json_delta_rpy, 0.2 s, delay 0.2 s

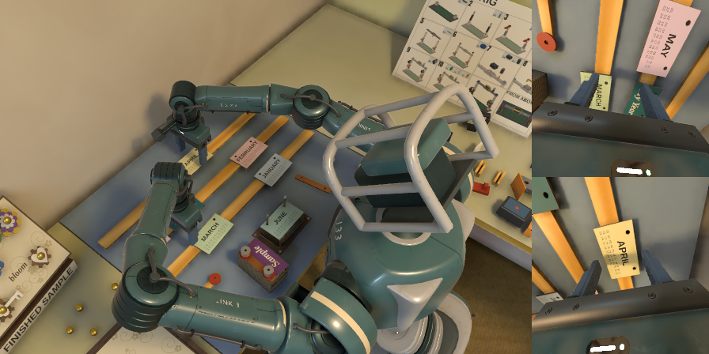R 611 -32 42, 0 -1 -100, 100 1 0, 67. L 459 170 57, 0 -1 -100, 100 0 0, 68. Base. Camera -52 549 1055, 36 -50 -79, -79 -61 3

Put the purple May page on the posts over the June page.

{"left": {"position": {"x": 19.6, "y": 22.4, "z": -6.2}}}
